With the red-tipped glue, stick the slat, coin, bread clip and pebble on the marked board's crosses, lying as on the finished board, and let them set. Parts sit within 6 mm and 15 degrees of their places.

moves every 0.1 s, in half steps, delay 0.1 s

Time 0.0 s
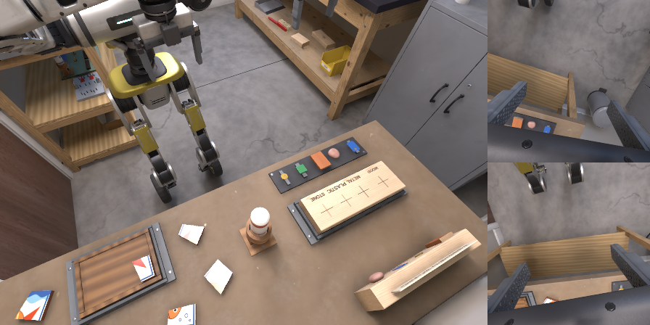C557 R458594380500600500585500552110e393550349 L546591427500600500585500552110e519548493

hold
B502500496
B506500487
B512500474
B518499462
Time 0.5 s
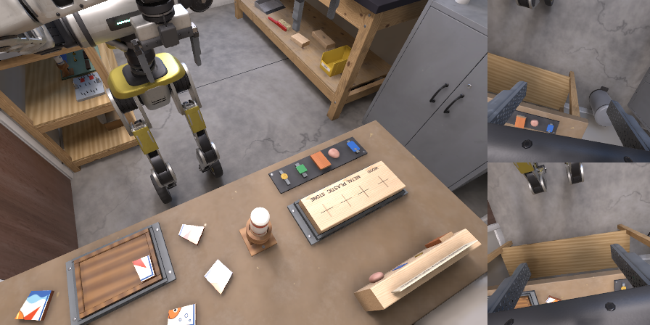C557 R456594376500600500587500549110e391550347 L547590420500600500587500549110e522548486

L501500496 B523499451
L499500494 B528499442
R498500499 B531498434
B533498429
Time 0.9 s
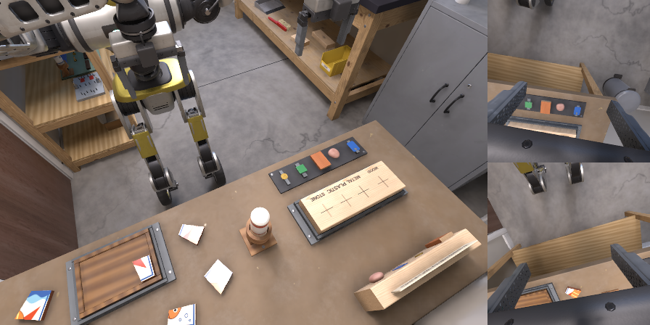C557 R448594357500600500594500533110e379550341 L545591384500600500594500533110e532548454

R497500498 B534498426
B535497426
B534497428
B532498432
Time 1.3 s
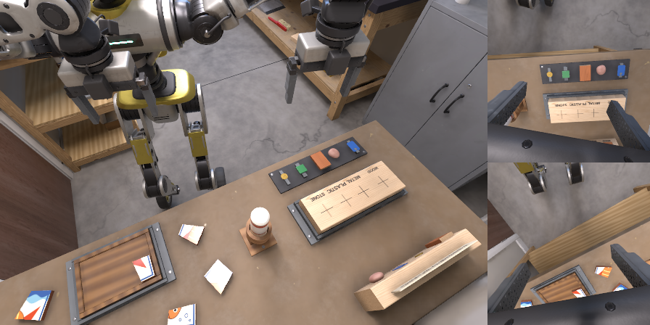C557 R433594336500600500599500511110e361550336 L533591341500600500599500511110e537548412

B528499439
B524499447
B520499457
R502500501 L501500503 B515499468
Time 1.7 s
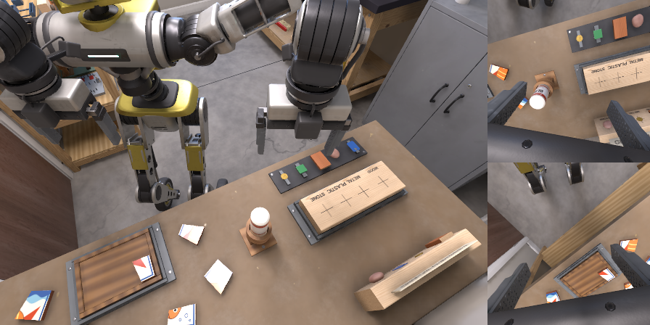C557 R419594323500600500600500494110e348550335 L519591311500600500600500494110e534548380

B509500480
hold
L502498504
hold
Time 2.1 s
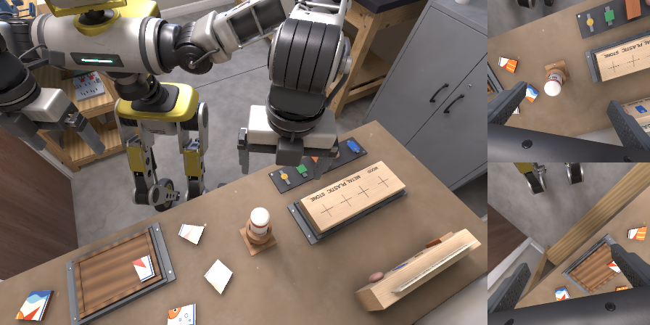C557 R416594321500600500600500491110e346550335 L515591306500600500600500491110e533548374

hold
hold
hold
hold
L497504498497496501500
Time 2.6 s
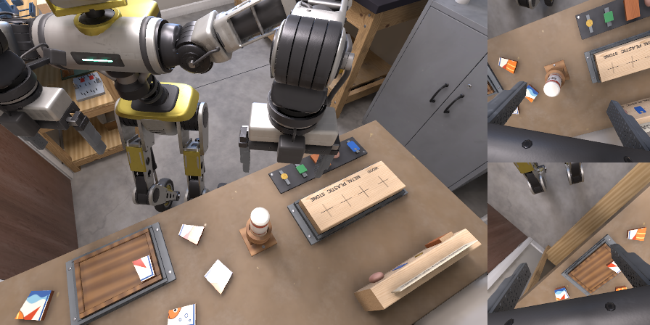C557 R416594321500600500600500491110e346550335 L515590306500600500600500491110e533548374

L492510497494492498500
L489518495488486497500
L486524493482480498500
L482528490481476497500
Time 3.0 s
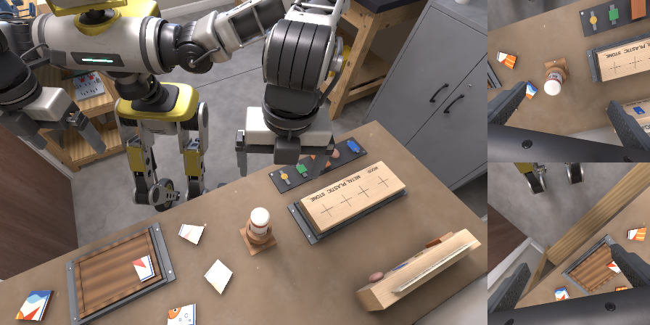C557 R416594321500600500600500491110e346550335 L513593305502600493600498499110e535551377

L480530491479474495500
L480530491479474495500
L480530491478474497500
L481530492478472497500
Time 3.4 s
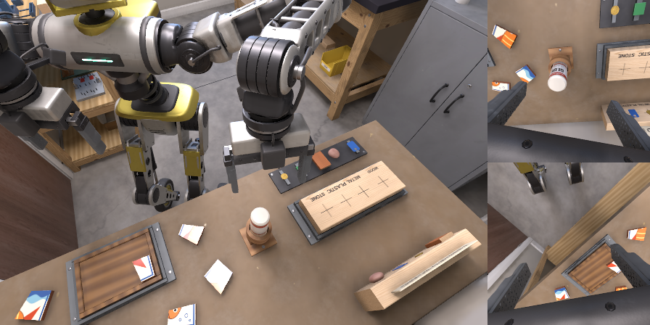C557 R416594321500600500600500491110e346550335 L509600303508597478598496519110e537553379

L481530492479474495500
L481528492481476497500
L483524493482478498500
L489518495487484498500
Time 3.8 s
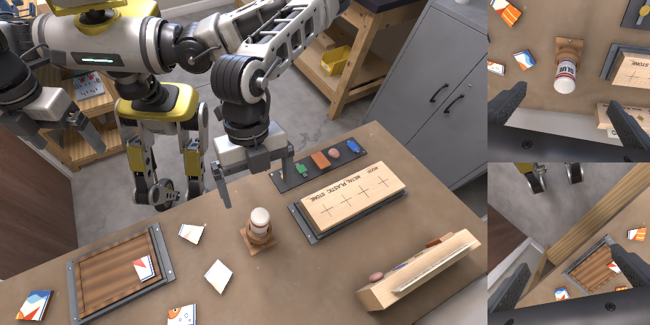C557 R416594321500600500600500491110e346550335 L505607301516592465592498538110e537553379

L492512497491490499500
L497506498496494499500
hold
hold
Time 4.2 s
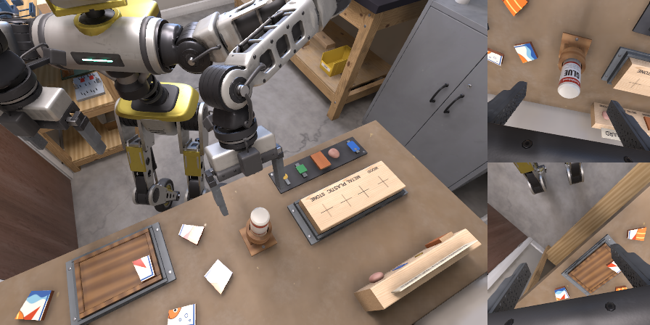C557 R416594321500600500600500491110e346550335 L503609300520590461589500545110e536552379

hold
L503512495500500500465
L507528490
L512550482
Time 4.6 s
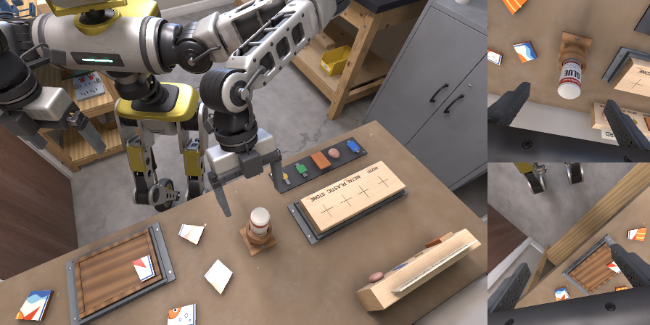C557 R416594321500600500600500491110e346550335 L504612299520590462589500545075e536553378

L516566477500502500500
L514564476
L513554477
L510540482
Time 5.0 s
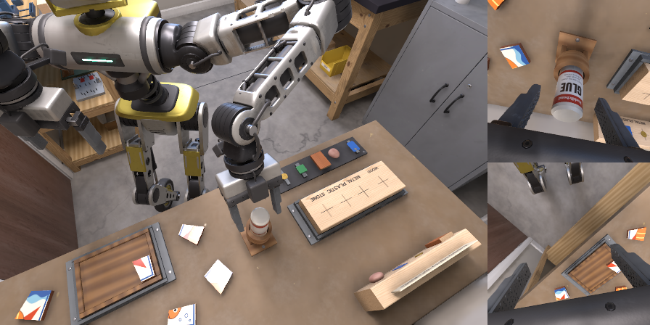C557 R416594321500600500600500491110e346550335 L507625294519590462590500544075e537556372

L506528487
L503514492
hold
L500500500
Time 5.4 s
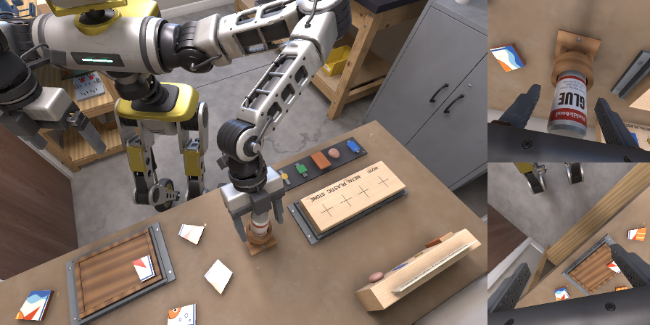C557 R416594321500600500600500491110e346550335 L508629292519590461590500544075e537557370

hold
L500500500500500500460
L500500500500500500460
L500500500500500500460
L500500500500500500490
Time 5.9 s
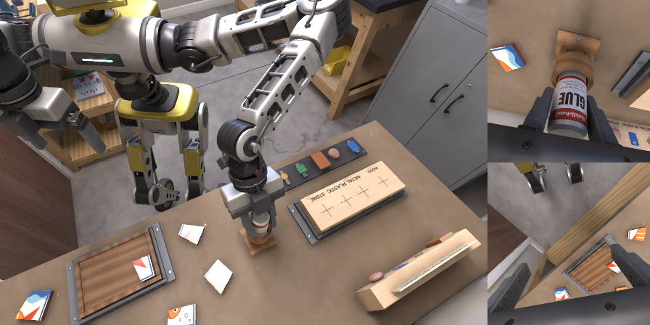C557 R416594321500600500600500491110e346550335 L508629292519590461590500544037e537557370

L500500500500500500490
L500500500500500500490
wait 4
L500486500
L500468500
L500442500
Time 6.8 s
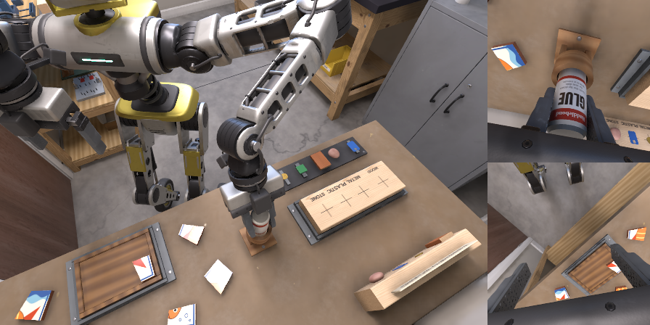C557 R416594321500600500600500491110e346550335 L508626292519590461590500544037e537557371

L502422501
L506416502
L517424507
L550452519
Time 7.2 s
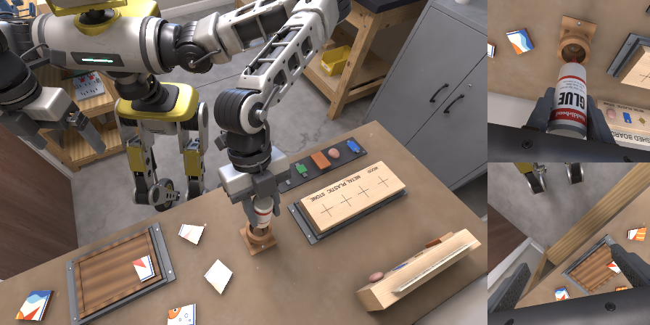C557 R416594321500600500600500491110e346550335 L510609293519590461590500544037e536553376

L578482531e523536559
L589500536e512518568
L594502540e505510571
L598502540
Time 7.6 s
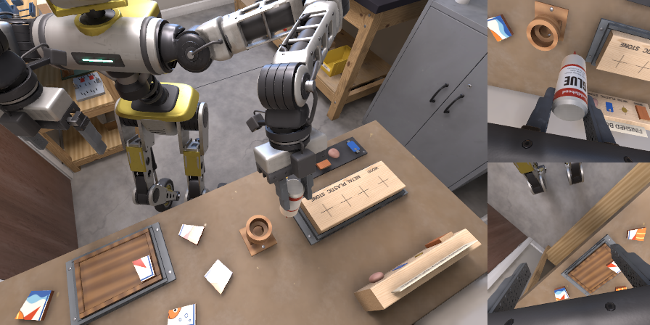C557 R416594321500600500600500491110e346550335 L529606300519590461590501544027e540559391

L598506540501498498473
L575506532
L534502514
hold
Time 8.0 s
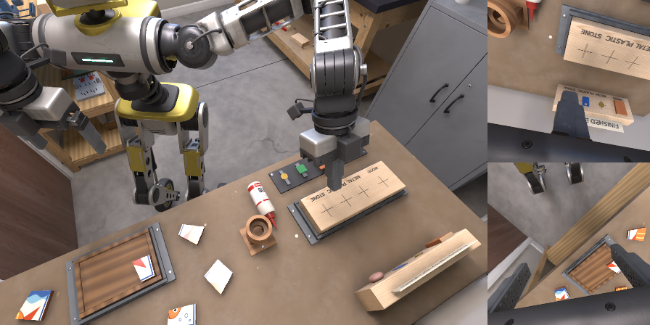C557 R416594321500600500600500491110e346550335 L544607306519590461590500544000e539558400

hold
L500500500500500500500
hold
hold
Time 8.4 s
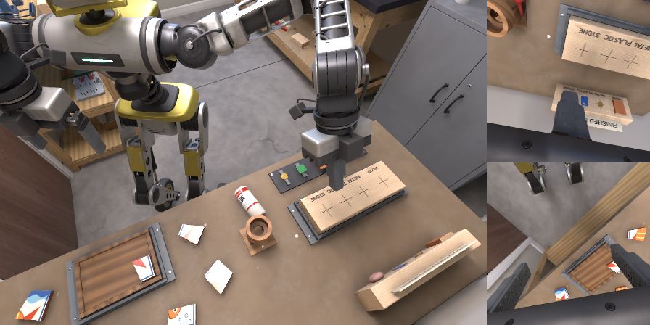C557 R416594321500600500600500491110e346550335 L544607306519590461590500544000e539558399

L485500504502498501540
L467500509503496502540
L443500517505494503540
L419502523508492506515
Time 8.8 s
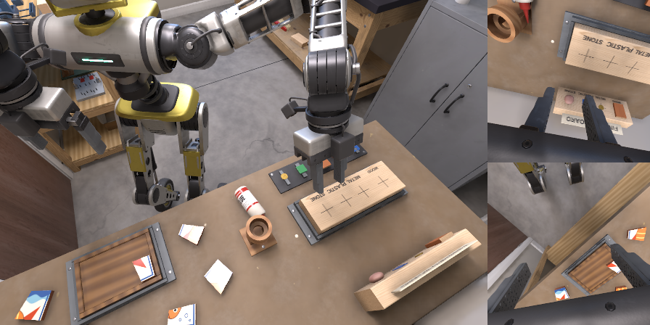C557 R416594321500600500600500491110e346550335 L537607308519591464588500547049e538557399

L406502525511490505500
L402504528511490505500
L407518526510490507500
L418534524508492506500
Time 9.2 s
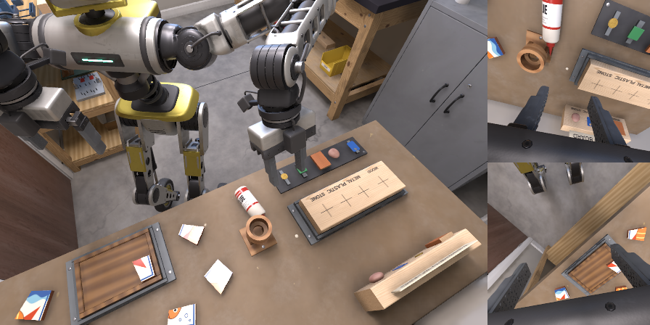C557 R416594321500600500600500491110e346550335 L516609314518594472584500554054e538555394

L434558518507494504500e504502466
L448578513504496505500
L457586510502498504500
L464582510503498502500
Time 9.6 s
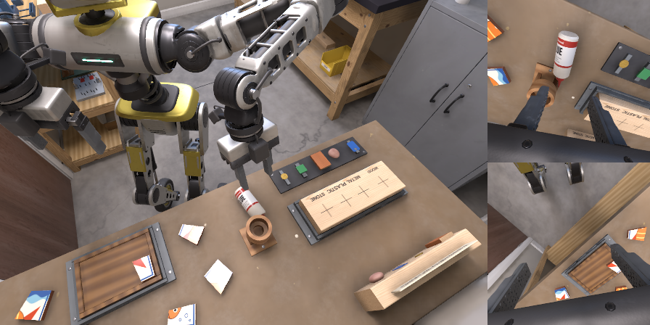C557 R416594321500600500600500491110e346550335 L504625318517596476582500557054e539558386

L473560508
L482538505
L492518502499500502500
hold
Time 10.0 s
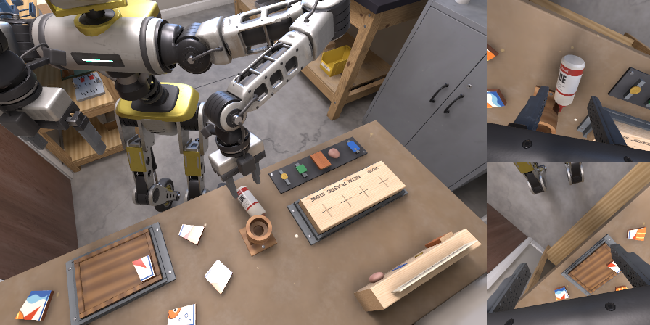C557 R416594321500600500600500491110e346550335 L500634319516596477582500557054e541563380

L500500500
hold
L500502500
L500512500
L501526498
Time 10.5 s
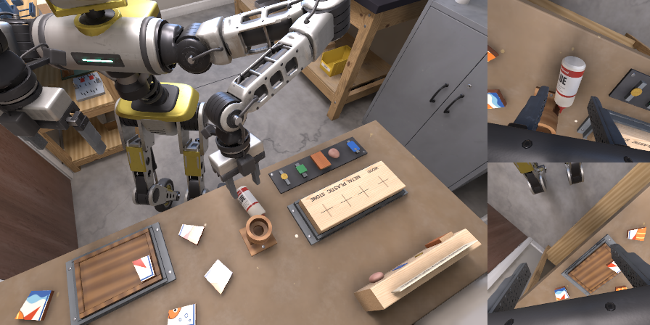C557 R416594321500600500600500491110e346550335 L500635319516596477582500557054e541564380

L501536498
L501540498
L502542497
L502540497
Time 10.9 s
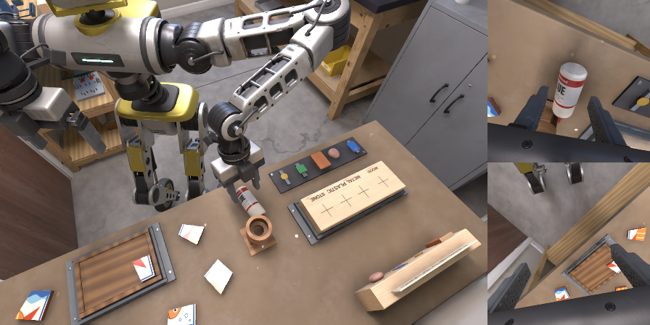C557 R416594321500600500600500491110e346550335 L500643319516596477582500557054e542570377

L502534497e504530491
L501528498e501526491
L500516500e499516494
L500504500e500506500
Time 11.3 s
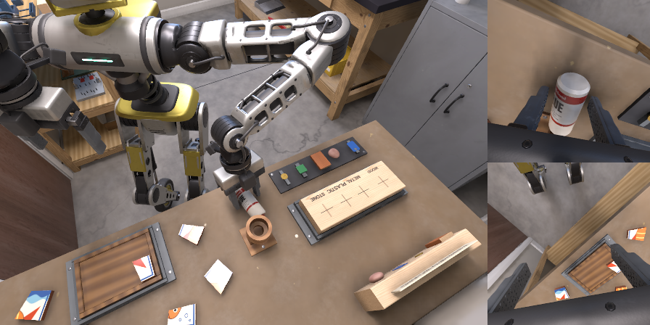C557 R416594321500600500600500491110e346550335 L500650318516596477582500557054e543575376

Le498500499
hold
hold
L500500500500500500460
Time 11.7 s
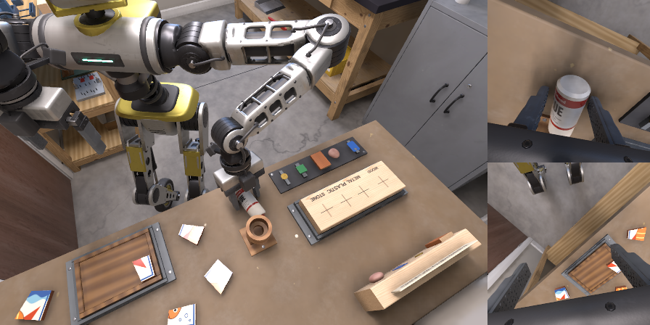C557 R416594321500600500600500491110e346550335 L500650318516596477582500557054e543575376

L500500500500500500460
L500500500500500500460
L500500500500500500490
L500500500500500500490
L500500500500500500490
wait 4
L505488503
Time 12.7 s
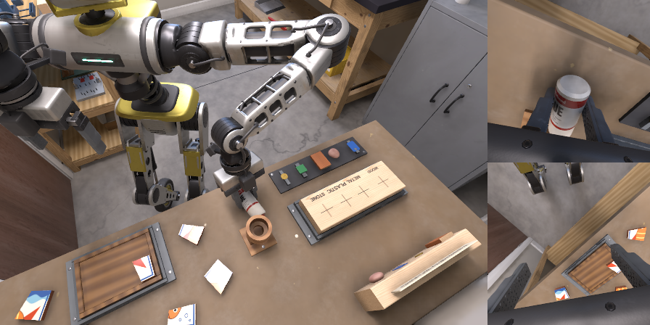C557 R416594321500600500600500491110e346550335 L500650318516596477582500557037e543575376

L512472511
L520450516
L529436522500498500500
L530438520500492507500
